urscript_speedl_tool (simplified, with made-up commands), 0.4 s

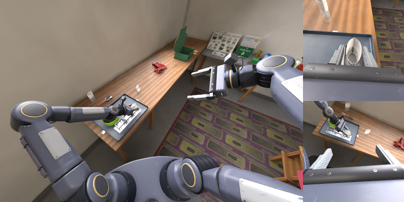R 186 286 339, -69 59 42, 27 -33 90, 110. L -129 646 496, 48 58 66, 81 0 -59, 46. Base. Camera 719, 1 76 65, 100 -2 0

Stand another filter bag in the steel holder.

right: speedl(in_tool([0.000, 0.000, 0.000, 0.00, 0.00, 0.00]), a=5)
right: rq_move(0)
left: speedl(in_tool([0.048, -0.006, -0.103, 0.01, 0.00, -0.02]), a=5)
left: rq_move(149)
set_base([0.000, 0.000, 0.000])
